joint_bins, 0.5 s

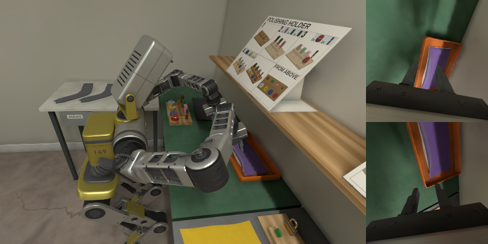R joints 129 40 -109 107 -83 79 -22, 480 -163 150, 41 -3 -91, 91 -7 41, 38. L joints 109 24 -86 96 86 -91 -23, 494 54 150, 40 -3 -91, 91 -7 41, 40. Torso joints 239. Base. Camera 95 -673 661, 22 80 -55, 97 -22 8

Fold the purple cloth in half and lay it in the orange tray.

134 132 131 138 129 132 134 94 132 131 132 138 130 124 135 94 128 128 128 128
